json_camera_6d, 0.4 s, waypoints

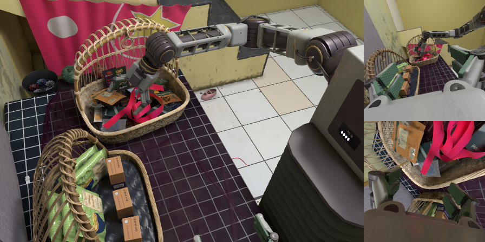R -192 -71 1103, -56 65 51, 75 66 -2, 103. L 87 210 624, -30 -68 67, 95 -28 15, 112. Camera 953, 4 -66 -75
{"right": {"position": [-0.192, -0.071, 1.103], "rotation": [0.351, -0.375, 0.858, 0.754, 0.657, -0.021], "gripper": 0.103}, "left": {"position": [0.087, 0.210, 0.624], "rotation": [-0.082, -0.684, -0.725, 0.949, -0.275, 0.153], "gripper": 0.112}}

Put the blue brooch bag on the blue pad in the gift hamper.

{"right": {"position": [-0.234, -0.057, 1.101], "rotation": [0.147, -0.660, 0.737, 0.934, 0.338, 0.117], "gripper": 0.103}, "left": {"position": [0.087, 0.210, 0.624], "rotation": [-0.080, -0.683, -0.726, 0.949, -0.274, 0.153], "gripper": 0.112}}
